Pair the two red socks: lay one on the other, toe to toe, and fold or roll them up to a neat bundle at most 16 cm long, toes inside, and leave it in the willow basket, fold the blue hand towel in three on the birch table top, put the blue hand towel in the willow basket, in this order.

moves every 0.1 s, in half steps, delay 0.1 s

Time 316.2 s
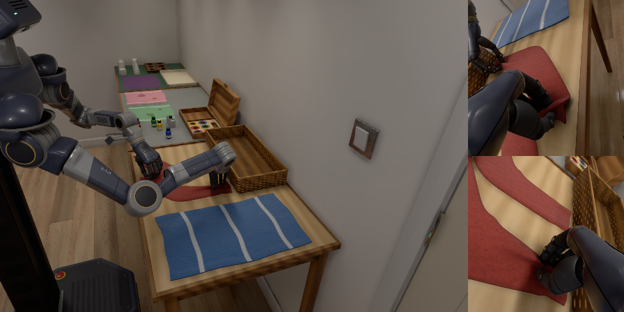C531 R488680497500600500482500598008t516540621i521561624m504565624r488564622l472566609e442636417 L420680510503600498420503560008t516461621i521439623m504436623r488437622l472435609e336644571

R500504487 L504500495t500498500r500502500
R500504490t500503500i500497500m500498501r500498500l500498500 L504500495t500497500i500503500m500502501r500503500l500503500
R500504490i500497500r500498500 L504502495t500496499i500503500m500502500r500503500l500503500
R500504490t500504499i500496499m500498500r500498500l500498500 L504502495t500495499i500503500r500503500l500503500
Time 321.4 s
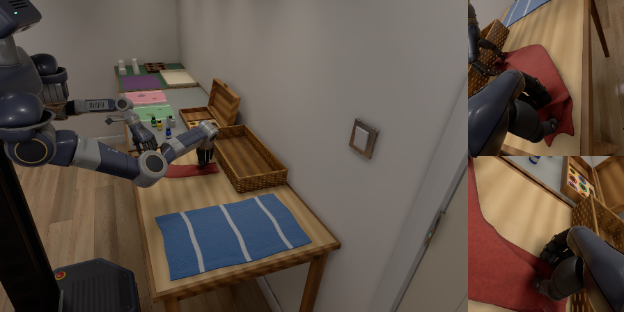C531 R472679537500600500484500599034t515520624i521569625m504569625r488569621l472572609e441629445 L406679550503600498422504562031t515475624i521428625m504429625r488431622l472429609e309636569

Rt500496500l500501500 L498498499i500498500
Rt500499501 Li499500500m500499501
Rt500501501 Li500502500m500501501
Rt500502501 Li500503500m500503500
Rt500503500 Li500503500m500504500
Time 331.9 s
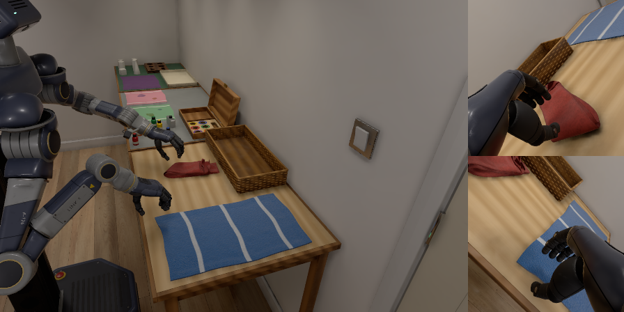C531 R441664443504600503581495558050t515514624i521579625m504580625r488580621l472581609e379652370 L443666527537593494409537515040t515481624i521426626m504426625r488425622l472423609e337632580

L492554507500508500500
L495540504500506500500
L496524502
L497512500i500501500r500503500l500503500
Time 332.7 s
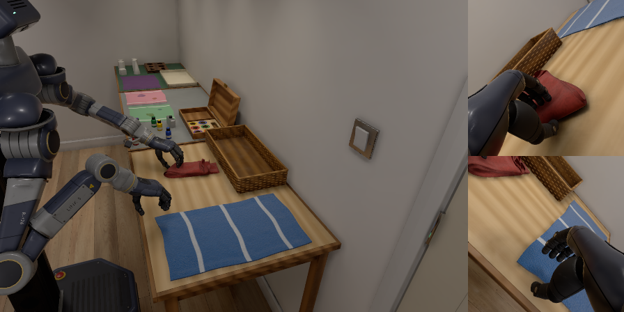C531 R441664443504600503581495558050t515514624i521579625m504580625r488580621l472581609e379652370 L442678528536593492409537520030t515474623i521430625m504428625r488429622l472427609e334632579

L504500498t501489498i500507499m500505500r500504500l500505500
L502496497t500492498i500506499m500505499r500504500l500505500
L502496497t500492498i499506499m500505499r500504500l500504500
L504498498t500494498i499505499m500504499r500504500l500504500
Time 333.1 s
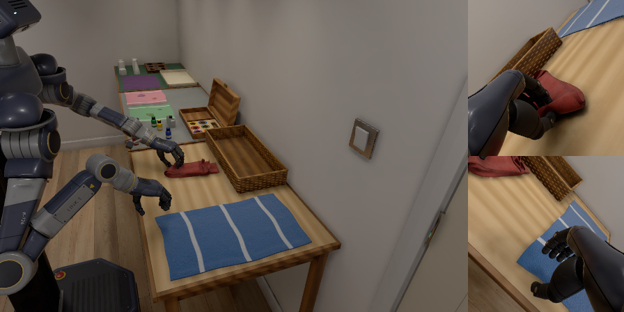C531 R441664443504600503581495558050t515514624i521579625m504580625r488580621l472581609e379652370 L444678528536593492409537520011t516462621i521438624m504434624r488434622l472433609e335633579

Li500504499m500503500r500504500
L503498500t500496499i500504499m500503500r500503500l500503500
L504498498i500504499
L504500498t500495499i500505499m500503500r500502500l500502500
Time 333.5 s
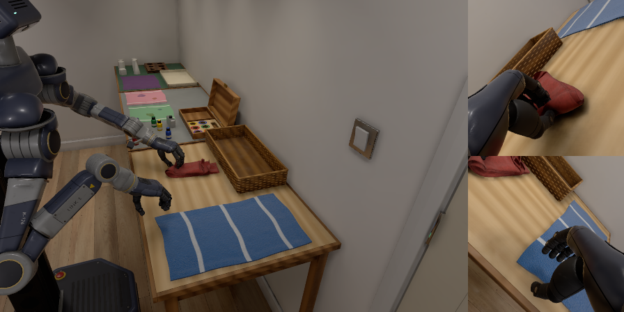C531 R441664443504600503581495558050t515514624i521579625m504580625r488580621l472581609e379652370 L445678528536593492409537520006t516460621i521440623m504437624r488439622l472437609e336633579

L503500500r500502500l500502500
L503500500i500505499
Lt500494498i500506499m500503499r500502500l500502500
L498498499
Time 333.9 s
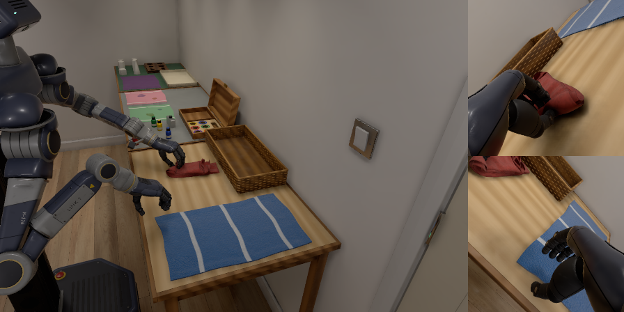C531 R441664443504600503581495558050t515514624i521579625m504580625r488580621l472581609e379652370 L446678528537593492409537520005t516460621i521440624m504438624r488441622l472439609e337634579

L494490498500498503500t500493498m500503499r500502500
L488484499501496508500i499506498m500503499l501501500
L480476497503494512500i499507498l501501500
L471472496502494514500t500492498m500503500r500501500l500502500e506474515
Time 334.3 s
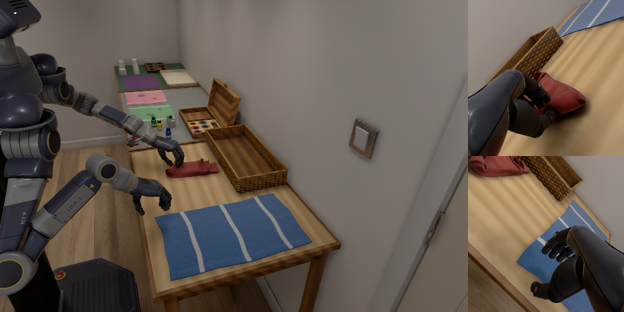C531 R441664443504600503581495558050t515514624i521579625m504580625r488580621l472581609e379652370 L444676528533594494408533518005t516460622i521441624m504439624r488443622l472440609e338632580

L458474496501496508500r500501500e488474513
L451480499502498504500m501504499r500502500e468484506
L458488499t501491497i500508498l500501500e466492502
L470492497r500502500
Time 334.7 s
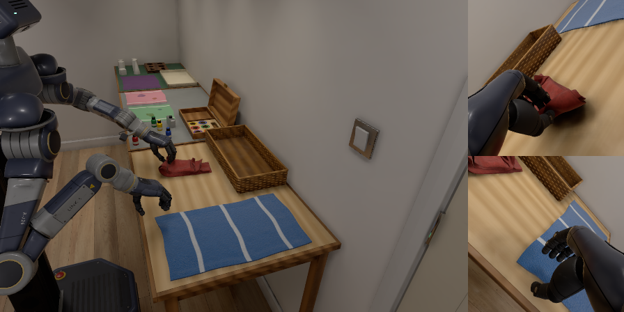C531 R441664443504600503581495558050t515514624i521579625m504580625r488580621l472581609e379652370 L435671527528596496405528516004t516460622i520441625m504440625r488444622l472442609e335628582

L484496498m500504499l500501500
Lt500490496i500509497l500501500
Lm500504499
Lr500501500l501501500
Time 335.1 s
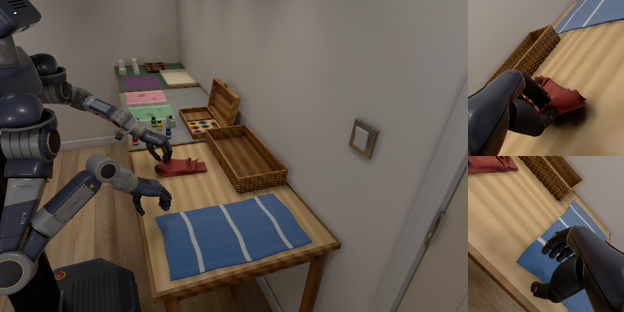C531 R441664443504600503581495558050t515514624i521579625m504580625r488580621l472581609e379652370 L432671527527596496405528516004t516460622i521441625m504441625r488445622l472443609e331627582

Li499509497m500504498
Lt500489496
hold
hold
Lm500504499
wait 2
Li500510497l500501500
L500498500499498502500r500501500
L506492502499494504500
L516486505501490506500t500488496m500505498
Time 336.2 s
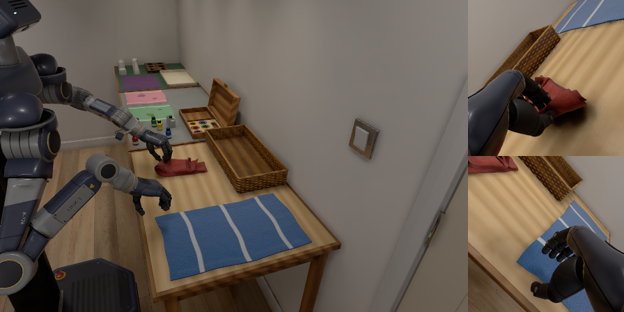C531 R441664443504600503581495558050t515514624i521579625m504580625r488580621l472581609e379652370 L432670527527596496405527516004t516460623i521442625m504441625r488446622l473445609e332627582

L532476507502484511500
L543470509501478518500
L550470510500474520500r500501500l500501500
L552474511500472520500m501505498e601476495
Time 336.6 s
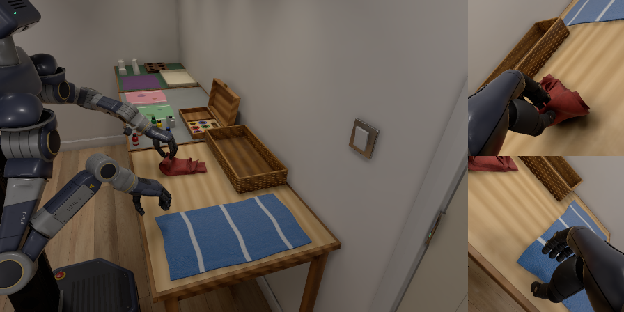C531 R441664443504600503581495558050t515514624i521579625m504580625r488580621l472581609e379652370 L439666529518598499402519504004t516460623i521442626m503442625r488447622l473445609e344626583

L553478512500470520500t501487495e599470491
L553484512497470520500
L553492512496470519500
L553498512496472519500
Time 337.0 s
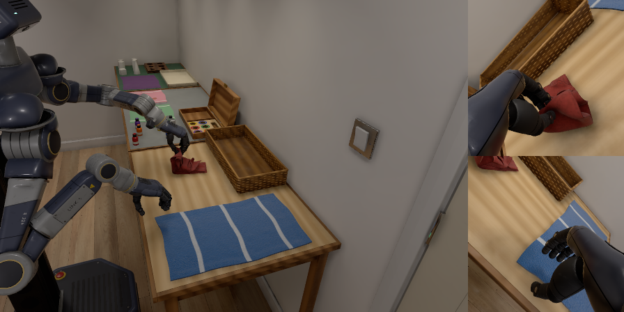C531 R441664443504600503581495558050t515514624i521579625m504580625r488580621l472581609e379652370 L450662532503600500402503483004t516461623i521442625m504442625r488448622l473446609e365621581

L553508512496472519500
L552516514495472516500i499510496
L548522513495476514500e550490470
L542524514496480512500i499510497e543490472
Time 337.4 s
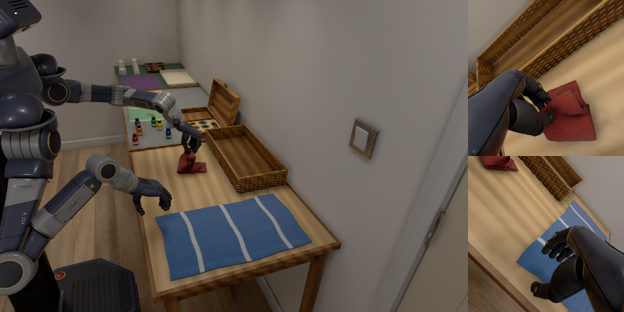C531 R441664443504600503581495558050t515514624i521579625m504580625r488580621l472581609e379652370 L461664534488599495408487462004t516461623i521442625m504442625r488448622l473446609e380619574

L536524512497486508500
L528524509498492503500t501487495
L518518506499494502500t501494498i500504498m500501499r500495500l499495500
L510512503t500506500i500495499m500494500r500492499l498489501
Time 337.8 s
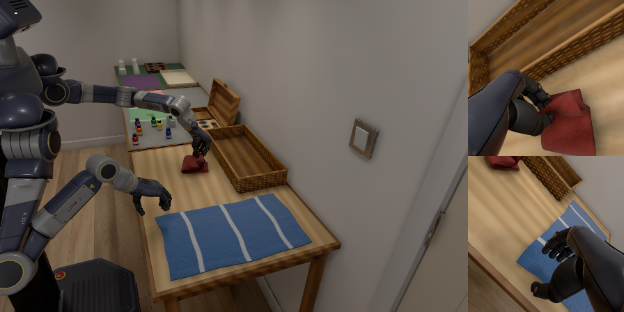C531 R441664443504600503581495558050t515514624i521579625m504580625r488580621l472581609e379652370 L470669537482598490414480453004t516461623i521442626m504442625r488448622l473446609e387618569

Lt500513501i500490500m500490500r500488500l499486500
L500500500t499514501i500489500m500490500r500491499l501489500
Li500493500m500494500r500491500l501493499
Lm500498500
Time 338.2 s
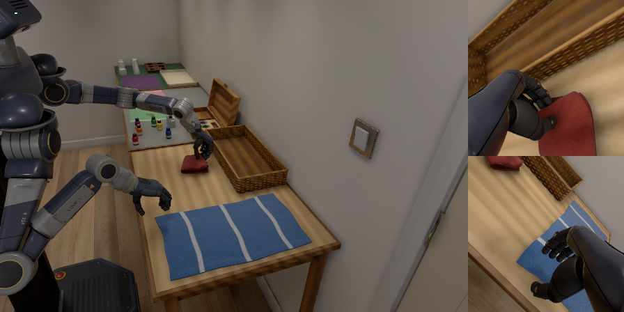C531 R441664443504600503581495558050t515514624i521579625m504580625r488580621l472581609e379652370 L471671537482598490415479451022t515471624i521434625m504433625r488437621l472433610e388618568

Lt500501500
hold
L497496500t500507500i500493500m500493500r500492500l500492500
L497492500t500515500i500485500m500485500r500484500l500484500
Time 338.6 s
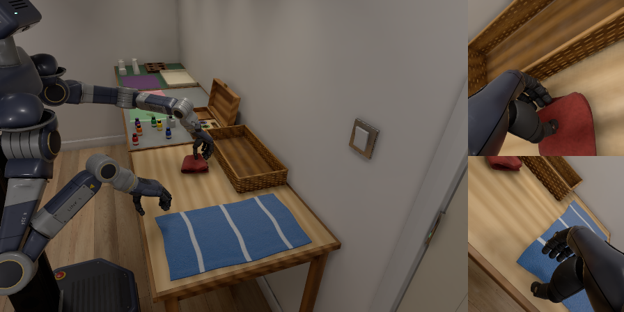C531 R441664443504600503581495558050t515514624i521579625m504580625r488580621l472581609e379652370 L471671537482598490415480451029t515475624i521431625m504431625r488431621l472429609e388618568

L497488500501502498500t500523500i500478500m500479500r500477500l500482500
L498480499502504497500t500525500i500474500m500475500r500481501l500481497
L497474500502506494500t500523499i500477499m500476500r500476500l501483494
L497470500502506494500t500516499l501488494
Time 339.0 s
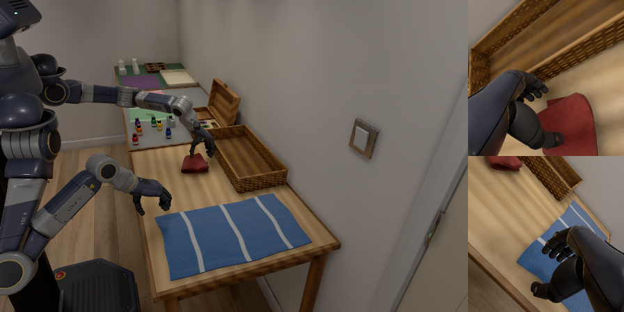C531 R441664443504600503581495558050t515514624i521579625m504580625r488580621l472581609e379652370 L471667537484598492414482453080t515500625i521404626m504406626r487408622l472407608e388618568

L496470499504506495500i500494499l500491495
L495474496504506495500
L494480495502508494500e493490510
L490488493502508494500
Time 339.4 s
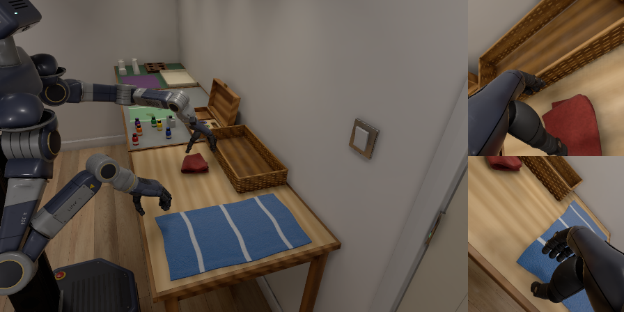C531 R441664443504600503581495558050t515514624i521579625m504580625r488580621l472581609e379652370 L471662537487599494411486457096t515512623i521394624m504394625r487393622l472396602e387616570

L486494492502508494500
L486498489501510496500
L487500488501512496500
L486500489502510494500
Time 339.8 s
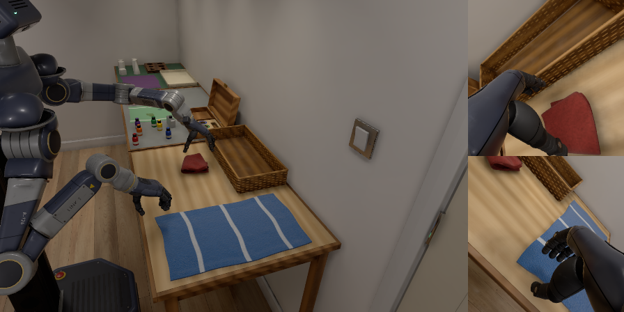C531 R441664443504600503581495558050t515514624i521579625m504580625r488580621l472581609e379652370 L469661535491600496407490463096t515512623i521394624m504394625r487393622l472395602e384616572

L484500488502510494500
L484500488502510494500
L486500489502510494500
L486500489502510494500
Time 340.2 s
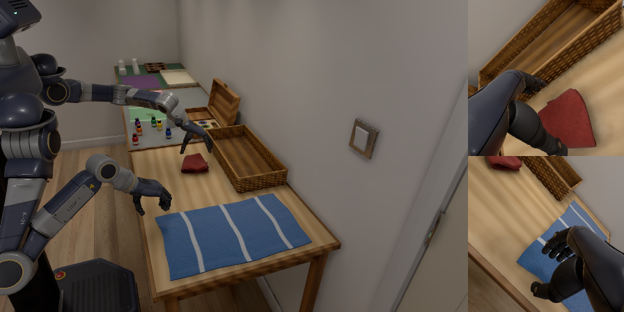C531 R441664443504600503581495558050t515514624i521579625m504580625r488580621l472581609e379652370 L466661533496600499405495471096t515512623i521394624m504394625r487393622l472395602e381617574

L486502489502510494500
L487502490501510496500
L489500492501508496500
L491498496501506496500
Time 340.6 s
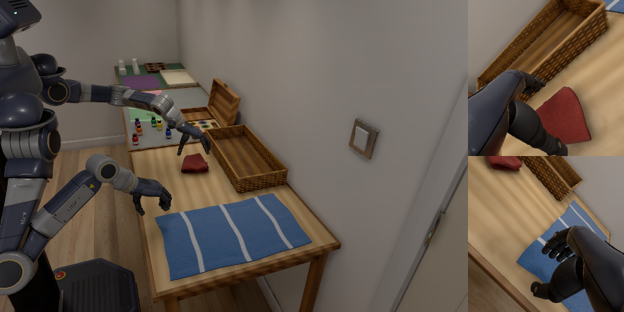C531 R441664443504600503581495558050t515514624i521579625m504580625r488580621l472581609e379652370 L464661530499600500403499478096t515512623i521394624m504394625r487393622l472395602e378619575

L494498495
L495500496
Le502494501
hold
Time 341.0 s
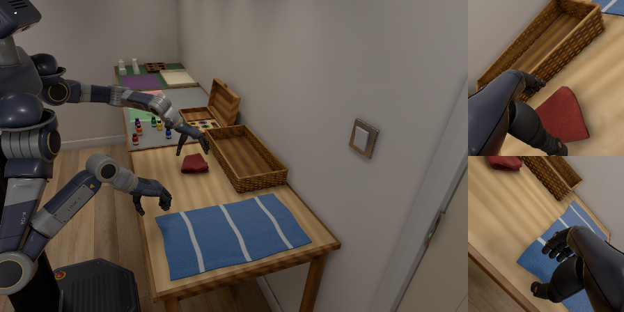C531 R441664443504600503581495558050t515514624i521579625m504580625r488580621l472581609e379652370 L463662530501600500402501480096t515512623i521394624m504394625r487393622l472395602e377620576

hold
L499510502500504500500
L499524502500506500500
L499542502500508500500
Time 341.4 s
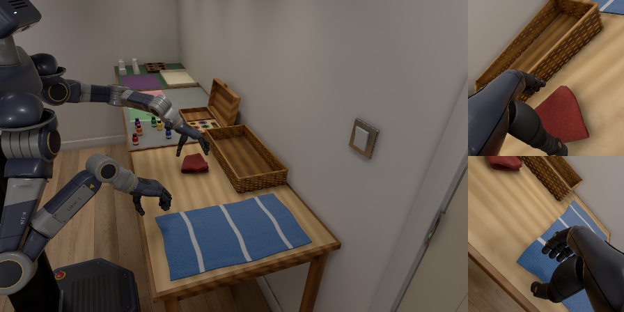C531 R441664443504600503581495558050t515514624i521579625m504580625r488580621l472581609e379652370 L463663530501600500402501481096t515512623i521394624m504394625r487393622l472395602e377619576

L499552502500510500500
L500550500500508500500e490520497
L500542500501506498500e494514498
L498536499
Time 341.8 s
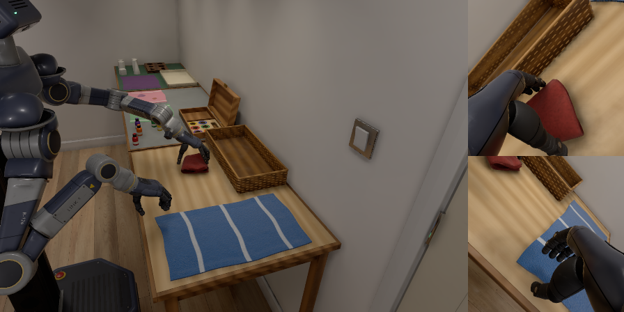C531 R441664443504600503581495558050t515514624i521579625m504580625r488580621l472581609e379652370 L463674530501600500401501487096t515512623i521394624m504394625r487393622l472395602e374624575

L498530499
L497520500
L497514500
L497510500
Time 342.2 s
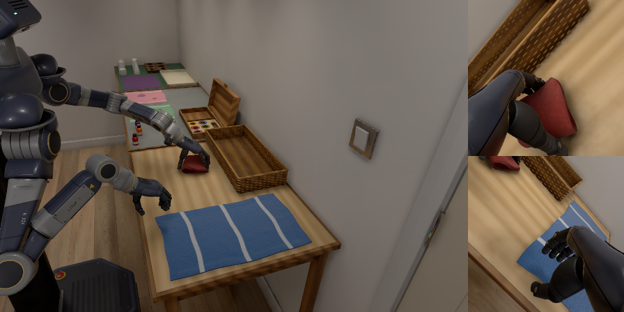C531 R441664443504600503581495558050t515514624i521579625m504580625r488580621l472581609e379652370 L463679530502600501401502488096t515512623i521393624m504393625r487393622l472395602e373627575

hold
Li500502501
Lt500491501i500506502m500505500r500504500l500503502
Lt500483501i500513502m500512500r500512500l500509505
Lt500484501m500513500
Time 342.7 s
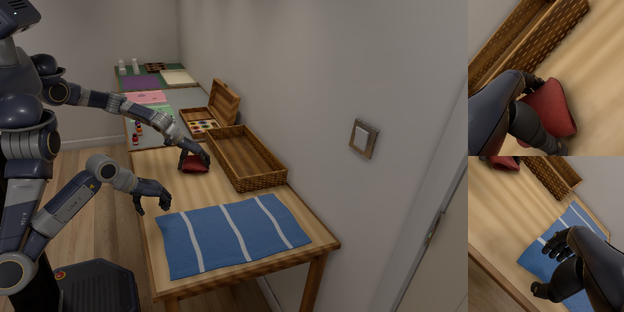C531 R441664443504600503581495558050t515514624i521579625m504580625r488580621l472581609e379652370 L464679530503600501401503488096t515510623i521393624m504394625r487394622l472396602e373628574

Lt500487500i500515501m500513500r500511500
Lt500487500i500514500m500513500r500512500l501508503
Lt500486500i500514500m500512500r500512500l501508503
Lt500486500i500514500m500512500r500512500l500509502
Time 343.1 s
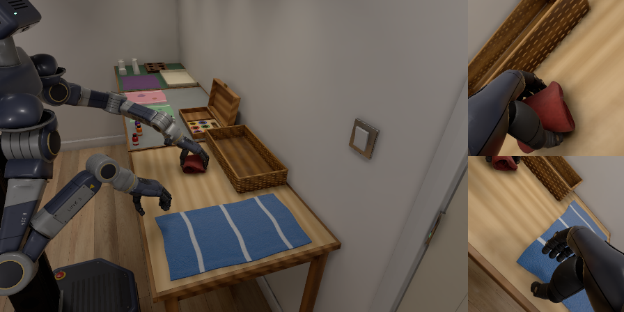C531 R441664443504600503581495558050t515514624i521579625m504580625r488580621l472581609e379652370 L464679530503600501401503488070t515492624i521406625m504409625r488409622l472405607e373628574

Lt500488500i500515500m500512500r500512500l500514501
Lt500490500i500513500m500512500r500512500
Lt500491500i500512501m500511501r500512500l500510500
Lt500491500i500511501m500511501r500510500l500510500
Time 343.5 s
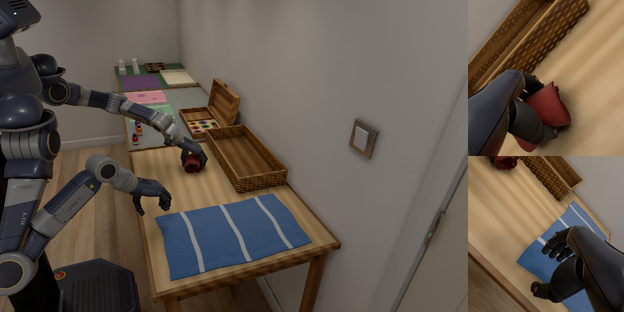C531 R441664443504600503581495558050t515514624i521579625m504580625r488580621l472581609e379652370 L463679530502600501401502488042t515480624i521423625m504423625r487424622l472421610e373628574

Lt501499499i500500501m500499500r500503500l500506500
Lt501491498i500505499m500503499r500504500l500507500
Lt502483496i500508498m500505499r500504500l500505500
Lt502481496i500511498
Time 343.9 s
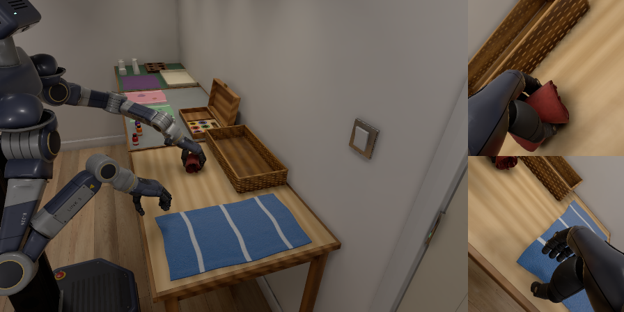C531 R441664443504600503581495558050t515514624i521579625m504580625r488580621l472581609e379652370 L463680530502600501401502488032t515476624i521428626m504430624r487432622l472430610e373628574

Li500508498
Lt500490497i500507498m500504500r500502500l500503499
Lr500502500
hold
Li500506499m500503500r500502500l500502500
hold
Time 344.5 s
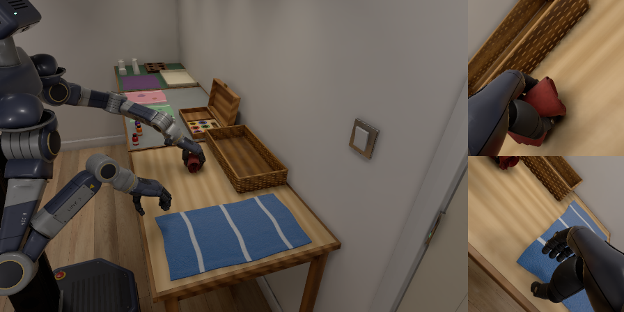C531 R441664443504600503581495558050t515514624i521579625m504580625r488580621l472581609e379652370 L463680530502600501401502488013t516464622i521436625m504436624r487438622l472436609e373628574

hold
Lt500492498r500502500
Lt500494499i500505499l501501500
Lt500496499i500504499m500502500
Lt500497499m500501500
L496502499t499499500i500502500r500502499l500501500
L496492499t499500500m500500501
L494478498i500501500
L494454498t500499500
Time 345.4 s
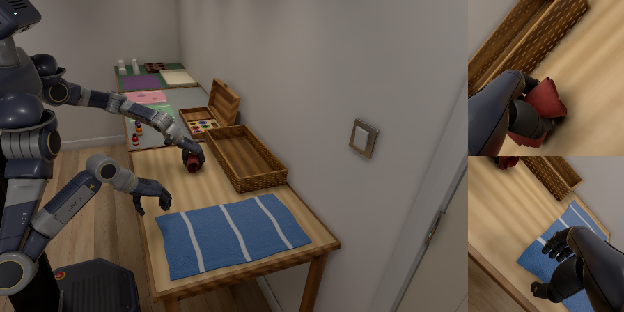C531 R441664443504600503581495558050t515514624i521579625m504580625r488580621l472581609e379652370 L463679530501600501401501488017t516468624i521435625m504436625r487440622l472438609e373627574

L496434499t500499500e509466512
L494428498i500501500l500501500e510460513
L494432498t499499500e510464510
L496448499t499499500
